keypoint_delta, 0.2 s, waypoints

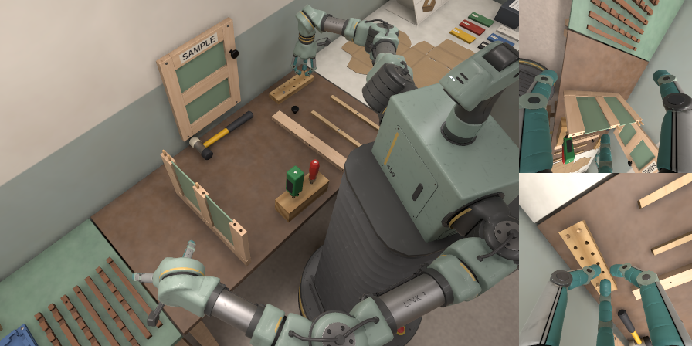R 144 1114 1195, -1 100 -2, -22 -2 -97, 17, tips 0 -17 147, 14 8 147, -14 8 147. L -230 898 290, -30 89 34, -95 -28 -11, 142, tips 0 82 147, 72 -42 146, -72 -42 146. Base. Camera 1233, -3 84 54, 100 3 0

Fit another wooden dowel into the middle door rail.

R529540548509499506495501502t500501499i500500500m500500500 L499500500501501498501500500t500500500i500500500m500500500 B500500501
